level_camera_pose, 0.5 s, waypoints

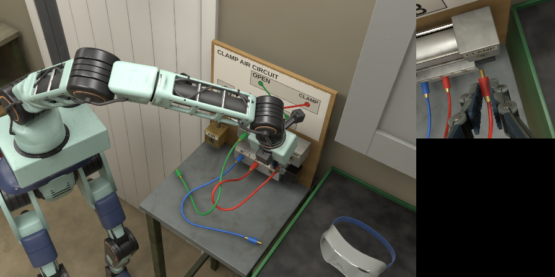R 192 907 779, 23 92 32, 81 0 -59, 13. Base. Camera 1075, 1 72 69, 100 -1 0
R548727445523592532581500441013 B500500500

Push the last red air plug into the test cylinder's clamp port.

R552727447523592532581500441000 B500500501
